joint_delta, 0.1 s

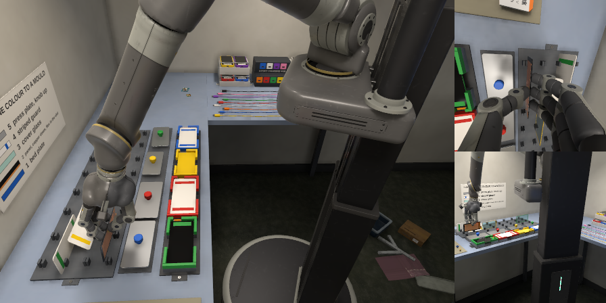R joints -61 62 -22 98 48 18 -25, 509 400 100, 22 9 -97, 90 38 23, 0, tips 0 -12 176, 30 9 178, 0 8 178, -30 8 178. Torso joints 990. Base. Camera 82 784 712, 24 -77 -59, -95 -32 4

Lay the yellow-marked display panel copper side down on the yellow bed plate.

R544456552560564410440500t500509496i500497499m500494498r500495498 T499 B500500500
